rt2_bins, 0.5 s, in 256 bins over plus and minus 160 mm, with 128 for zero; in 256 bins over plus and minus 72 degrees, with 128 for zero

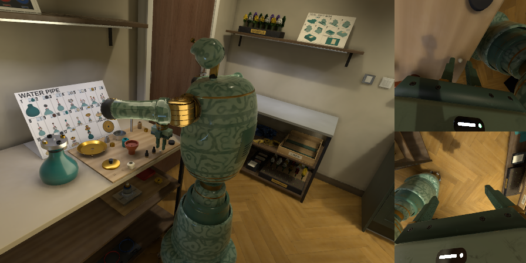R 192 -569 175, 0 0 -100, 0 -100 0, 110. L 322 55 45, 0 0 -100, -98 -17 0, 26. Base. Camera -384 918 716, 44 -78 -44, -83 -54 13

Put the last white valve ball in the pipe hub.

0 128 128 128 128 128 128 0 128 129 123 128 128 128 194 128 128 128
